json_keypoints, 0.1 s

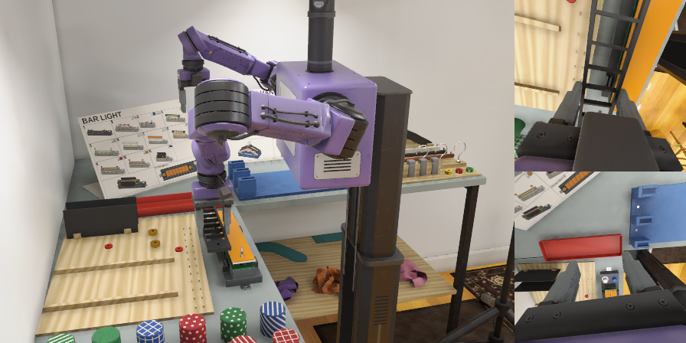R 348 -418 1131, 0 -1 -100, -98 -21 0, 66. L 328 84 944, 1 1 -100, -100 -9 -1, 55. Base. Camera 378 1251 1540, -13 -93 -36, -99 14 -1
{"right": {"points": [347.7, -417.1, 1250.9, 390.1, -409.0, 1131.0, 305.9, -426.8, 1130.9]}, "left": {"points": [326.2, 83.2, 1064.4, 290.2, 80.6, 944.0, 364.9, 87.5, 944.9]}, "base": [0.0, 0.0, 0.000]}

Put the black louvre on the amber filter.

{"right": {"points": [347.7, -417.3, 1250.9, 390.1, -409.1, 1131.0, 305.9, -426.9, 1130.8]}, "left": {"points": [278.9, 65.0, 1065.3, 246.7, 61.6, 945.3, 311.4, 68.2, 945.4]}}
